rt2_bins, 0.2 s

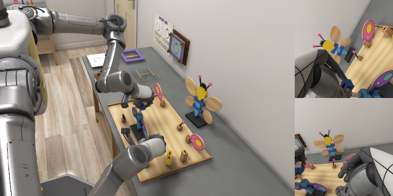R 451 -248 240, 7 76 -64, 100 -9 0, 18, tips 16 33 135, 26 68 136, 6 67 135, -11 43 71. L 520 -29 222, 8 37 -92, -99 14 -2, 8, tips 16 -34 134, 17 -67 135, 7 -48 67, -11 -46 60. Base. Camera 192 -793 901, 33 72 -60, 92 -38 4

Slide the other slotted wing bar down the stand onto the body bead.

0 128 128 128 128 128 128 210 128 128 128 128 128 128 128 128 128 128 128 128 128 128 123 128 128 129 255 128 128 128 128 128 128 128 128 128 128 128 128 128 128 128
